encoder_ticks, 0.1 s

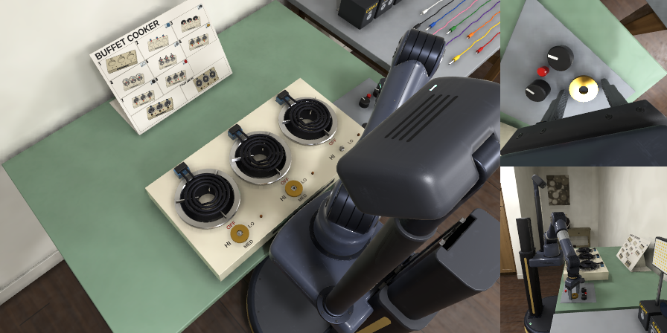R joints 67 64 64 0 52 -31, 274 -517 18, -1 1 -100, -59 -81 0, 67. Torso joints 530. Base. Camera -62 429 1118, 37 -33 -87, -66 -75 0
2816,2775,2778,2045,2644,1693,67,530,0,0,2048

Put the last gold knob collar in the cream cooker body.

2816,2774,2779,2045,2644,1693,43,530,0,0,2048
